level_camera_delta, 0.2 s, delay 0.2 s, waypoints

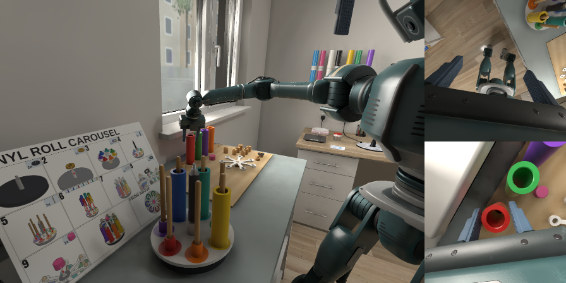R -94 293 1015, -12 92 37, 95 0 30, 49. L 210 -77 311, 0 100 0, -32 0 95, 110. Base. Camera 426, 1 29 96, 100 -4 0

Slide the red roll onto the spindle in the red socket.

R500495500500499500490 L500500500 B500500500
